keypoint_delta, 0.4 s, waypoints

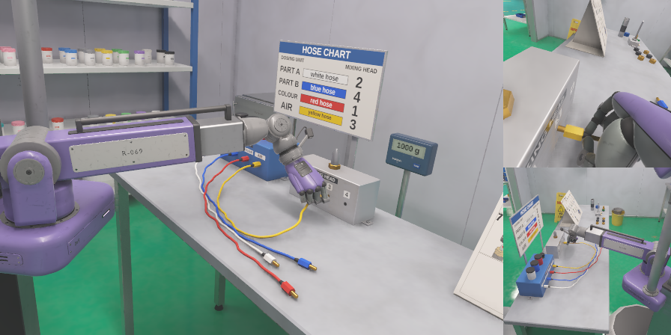R 206 439 1001, 30 92 27, 48 11 -87, 0, tips 15 38 104, 19 55 103, 7 33 70, -8 28 64, -17 31 56. Base. Camera 479, 2 33 94, 100 -6 0

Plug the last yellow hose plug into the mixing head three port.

R507500506497499503502500495t503506497i501494496m500500501r500500498l501500501 B500500500
